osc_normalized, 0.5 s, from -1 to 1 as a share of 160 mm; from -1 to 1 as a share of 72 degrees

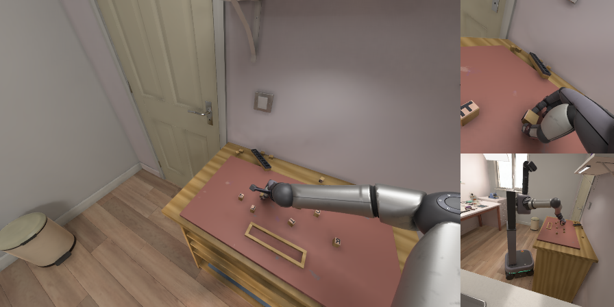R 536 -140 883, 14 30 -94, 90 -43 0, 12, tips 12 21 105, 13 55 106, 6 36 61, -8 34 54. Base. Head 0 40. Camera 136 -2 1442, 76 0 -64, 0 -100 0

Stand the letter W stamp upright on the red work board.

[0.013, 0.026, 0.006, -0.323, 0.153, 0.000, 0.40, -0.001, -0.026, 0.000, 0.001, 0.055, -0.001, 0.000, 0.000, 0.006, 0.000, 0.000, 0.010, 0.000, 0.000, 0.000, 0.000, 0.000]
